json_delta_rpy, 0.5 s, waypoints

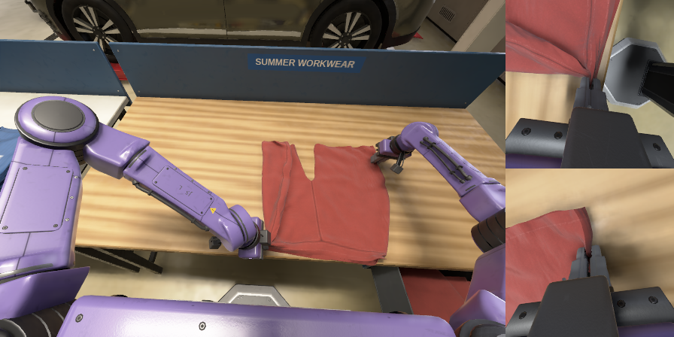R 644 -460 838, 30 6 -95, -10 -99 -10, 8. L 286 -18 862, 10 -33 -94, -99 -1 -10, 4. Base. Head 3 54. Camera 122 4 1471, 58 3 -81, 5 -100 0

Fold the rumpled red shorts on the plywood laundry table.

{"right": {"position": {"x": -3.2, "y": 3.6, "z": 55.6}, "rotation": {"roll": 14.4, "pitch": 0.1, "yaw": 0.1}, "grip": 0.05}, "left": {"position": {"x": 0.3, "y": -0.1, "z": 0.1}, "rotation": {"roll": 0.0, "pitch": 0.1, "yaw": 0.0}, "grip": 0.06}}
